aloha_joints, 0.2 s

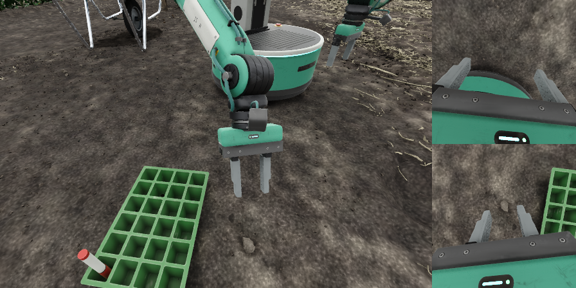R joints 37 60 -58 56 61 -37 -151, 621 -715 211, 42 -25 -87, -46 -89 3, 44. L joints 44 13 -79 101 46 -97 81, 421 -44 260, 0 0 -100, 0 -100 0, 110. Torso joints 162. Camera 764 -905 533, -60 44 -67, 61 80 -2
[0.768, 0.221, -1.372, 1.761, 0.800, -1.687, 1.412, 1.00, 0.650, 1.055, -1.004, 0.974, 1.070, -0.653, -2.637, 0.40, 0.162]

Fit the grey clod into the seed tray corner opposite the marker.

[0.772, 0.222, -1.368, 1.768, 0.804, -1.695, 1.415, 1.00, 0.649, 1.062, -1.001, 0.985, 1.068, -0.660, -2.633, 0.40, 0.137]
